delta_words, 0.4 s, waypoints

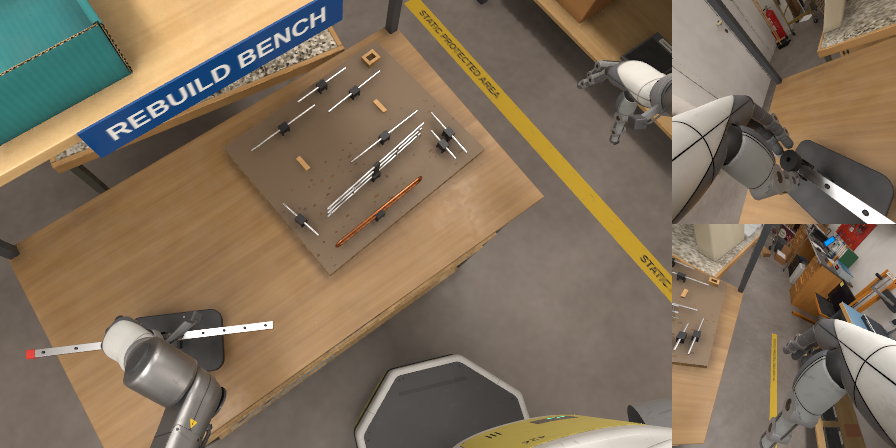R 495 823 484, 0 100 0, -22 0 97, 104, tips 9 -10 133, 25 112 135, 7 113 135, -11 113 131. L -338 937 75, 0 100 0, 91 0 -42, 31, tips 15 -27 134, 25 -74 136, 7 -74 135, -11 -44 71. Base. Camera 1098, 0 95 30, 100 0 0

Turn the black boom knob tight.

R right 0 L right 1 ccw 49 open 1t500500500i500500500m500500500r500500500 B500500500
